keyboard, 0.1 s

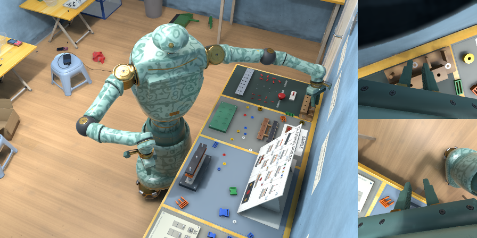R -136 1360 952, 0 100 0, -38 0 92, 27. L 799 1424 1467, 15 97 -22, -84 0 -55, 21. Base. Camera 1479, 1 73 68, 100 -1 0

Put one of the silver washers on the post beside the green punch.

L> f1 w1 e1
